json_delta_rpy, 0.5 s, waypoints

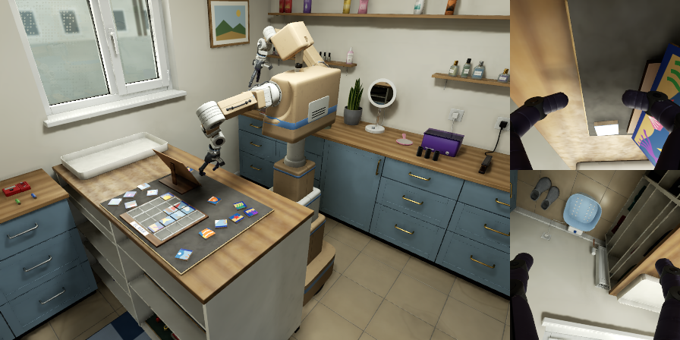R 439 -133 1247, 27 11 -96, -39 92 0, 126, tips 0 -74 146, 0 74 147. L 252 434 898, 35 0 -94, 0 100 0, 52, tips 0 35 133, 0 -34 134. Base. Camera -882 1332 1675, 59 -66 -47, -75 -67 0

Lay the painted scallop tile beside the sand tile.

{"right": {"position": {"x": 0.2, "y": -0.3, "z": 0.1}, "rotation": {"roll": 0.1, "pitch": 0.0, "yaw": 0.0}}, "left": {"position": {"x": 163.8, "y": 18.2, "z": -10.6}, "rotation": {"roll": -0.3, "pitch": -3.5, "yaw": 6.9}, "thumb": {"thumb_x": 0.0, "thumb_y": 0.0, "thumb_z": 0.1}, "index": {"index_x": 0.0, "index_y": 0.1, "index_z": 0.1}}}
